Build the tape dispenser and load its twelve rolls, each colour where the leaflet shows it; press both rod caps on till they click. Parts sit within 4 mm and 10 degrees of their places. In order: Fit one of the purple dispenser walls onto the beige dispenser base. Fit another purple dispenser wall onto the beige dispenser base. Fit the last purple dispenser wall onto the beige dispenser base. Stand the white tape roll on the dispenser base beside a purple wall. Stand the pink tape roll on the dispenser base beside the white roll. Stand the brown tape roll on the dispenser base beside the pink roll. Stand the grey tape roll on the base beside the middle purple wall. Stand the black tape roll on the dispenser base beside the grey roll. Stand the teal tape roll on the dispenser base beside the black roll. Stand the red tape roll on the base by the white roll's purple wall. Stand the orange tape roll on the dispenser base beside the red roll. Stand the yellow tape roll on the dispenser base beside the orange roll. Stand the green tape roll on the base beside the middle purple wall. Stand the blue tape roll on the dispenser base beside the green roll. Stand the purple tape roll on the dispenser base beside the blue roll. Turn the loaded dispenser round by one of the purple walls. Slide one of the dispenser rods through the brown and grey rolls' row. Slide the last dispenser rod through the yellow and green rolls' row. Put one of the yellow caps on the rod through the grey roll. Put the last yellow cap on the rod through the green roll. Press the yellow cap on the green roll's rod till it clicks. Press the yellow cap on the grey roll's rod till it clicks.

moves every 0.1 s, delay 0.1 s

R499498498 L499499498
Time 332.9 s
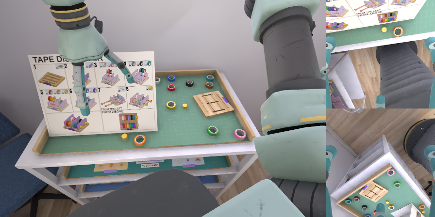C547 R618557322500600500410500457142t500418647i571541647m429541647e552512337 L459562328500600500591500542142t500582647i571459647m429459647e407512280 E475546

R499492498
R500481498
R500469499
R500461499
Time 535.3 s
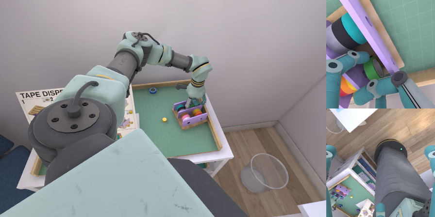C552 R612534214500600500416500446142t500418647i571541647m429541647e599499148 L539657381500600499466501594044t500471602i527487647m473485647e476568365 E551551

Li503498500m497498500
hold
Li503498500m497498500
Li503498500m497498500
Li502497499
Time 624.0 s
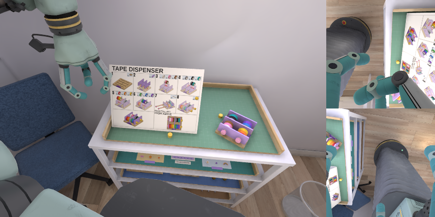C546 R605536270500600500454500411142t500418647i571541647m429541647e627501208 L452565333501600500461501592041t500471602i525486646m475486647e387525313 E522546

B508449588
B508449588
B508450587
B508450586
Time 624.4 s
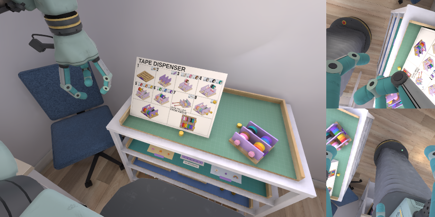C546 R605536270500600500454500411142t500418647i571541647m429541647e627501208 L452565333501600500461500592041t500471602i525486646m475486647e387525313 E522546

B507451584
B507452582
B507454579
B507455577
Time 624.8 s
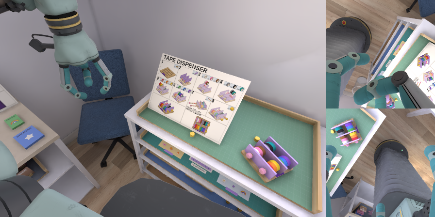C546 R605537270500600500454500411142t500418647i571541647m429541647e627501208 L452565333501600500461500592041t500471602i525486646m475486647e387525313 E522546

B506457574
B506459570
B505462566
B505464562
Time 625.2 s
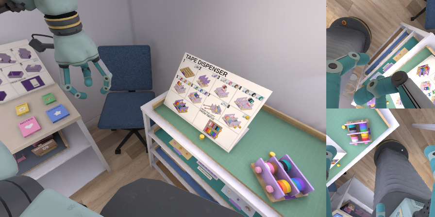C546 R605537270500600500454500411142t500418647i571541647m429541647e627501208 L452565333501600500461500592041t500471602i525486646m475486647e386525313 E522546

B504467557
B504470552
B503473547
B503475541
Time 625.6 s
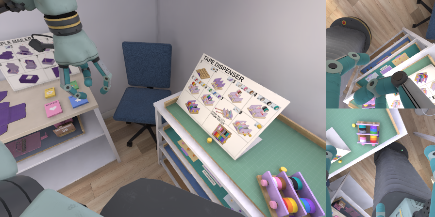C546 R605537270500600500454500411142t500418647i571541647m429541647e627501208 L452565332501600500461500592041t500471602i525486646m475486647e386525312 E522546

B502479535
B502483530
B501486524
B501489518
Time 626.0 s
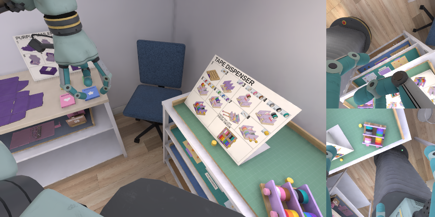C546 R605537270500600500454500411142t500418647i571541647m429541647e627501207 L452565332501600500461500592041t500471602i525486646m475486647e386525312 E522546

B500493512
hold
hold
hold
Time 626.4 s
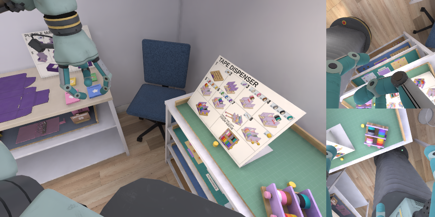C546 R605537270500600500454500411142t500418647i571541647m429541647e627501207 L452565332501600500461500592041t500471602i525486646m475486647e386525312 E522546

hold
hold
hold
hold
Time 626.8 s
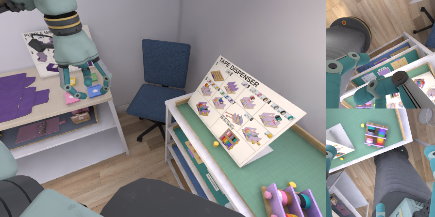C546 R605536270500600500454500411142t500418647i571541647m429541647e627501207 L452565332501600500461501592041t500471602i525486646m475486647e387525312 E522546

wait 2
E499500
E488501
E463504
E429507
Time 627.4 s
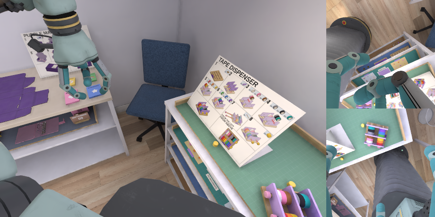C546 R604536272500600500456500410142t500418647i571541647m429541647e628501210 L449565331501600500459501591041t500471602i525486646m475486647e385525310 E520546

E396510
E371512
E358513
E358512
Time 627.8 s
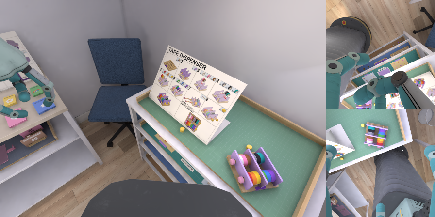C549 R577536313500600500498500400142t500418647i571541647m429541647e624500266 L411564301501600500424501565041t500471602i525486646m475486647e362524255 E496548

E371511
E397509
E433506
hold
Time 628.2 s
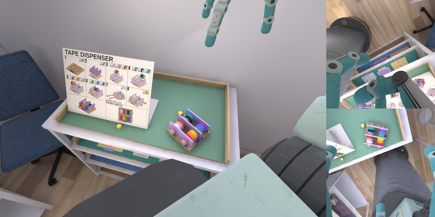C551 R524535341500600500548500412142t500418647i571541647m429541647e589500324 L387563248501600500402501518041t500471602i525486646m475486647e368523182 E465551

hold
hold
hold
hold
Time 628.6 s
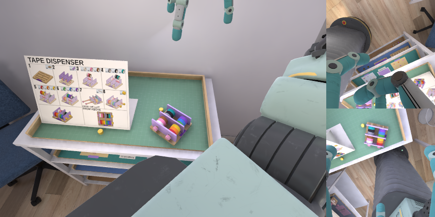C552 R515535343500600500555500416142t500418647i571541647m429541647e581499331 L386563239501600501401501511041t500471602i525486646m475486647e372523172 E461551

hold
hold
Lt500498503i498500502m501500501
Lt500496514i495501505m504502504
Lt500493520i491502508m507504507
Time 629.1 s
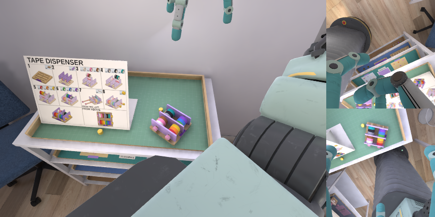C552 R515535343500600500555500417142t500418647i571541647m429541647e581499331 L386563239501600501401501511042t500469608i524486649m476486648e372523172 E461551

Lt500497521i491501507m508505507
Lt500501514i491502503
Lt500502506
Lt500497498m504503500
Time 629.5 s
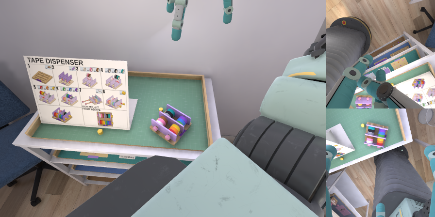C552 R515535343500600500555500417142t500418647i571541647m429541647e581499331 L386563239501600501401501511032t500467631i515487656m483490656e372523172 E461551

Lt500499499i497502498m504502498
Lt500506504i493505490m508504490
Lt500524515i499504473m503501472
Lt500527515i505501460m497498460
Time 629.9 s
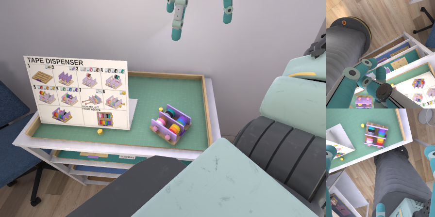C552 R515535343500600500555500417142t500418647i571541647m429541647e581499331 L386563239501600501401501511012t500474636i506493643m493496643e372523172 E461551

Lt500521510i509498468m492495468
Lt500517509
Lt500509504i502497490m498497490
Lt500507502i502498495m498498495
